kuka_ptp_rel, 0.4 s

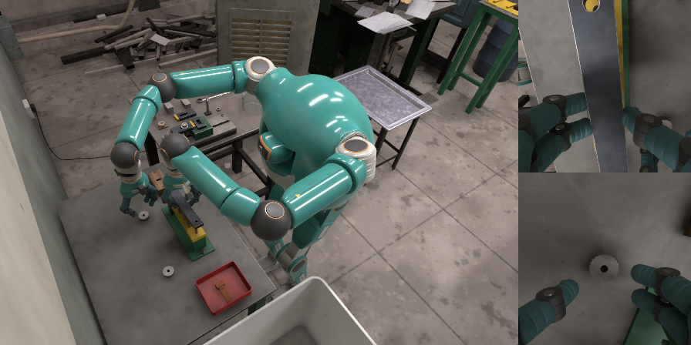R joints 98 44 -74 75 91 -89 -146, 569 -121 64, -1 -1 -100, -95 -31 1, 43, tips 0 -31 146, 12 30 146, -12 30 147. L joints 105 36 -65 90 -86 96 69, 470 -10 146, -1 -5 -100, 99 -14 0, 22, tips 0 22 146, 12 -19 146, -12 -16 145. Torso joints 450. Base. Camera 699 645 1033, -41 -53 -74, -83 56 5

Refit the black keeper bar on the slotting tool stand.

R: GRIP(43.6)
L: PTP_REL {A1 -0.48, A2 0.13, A3 0.27, A4 0.18, A5 0.04, A6 -0.48, A7 -1.98}
L: GRIP(7.0)
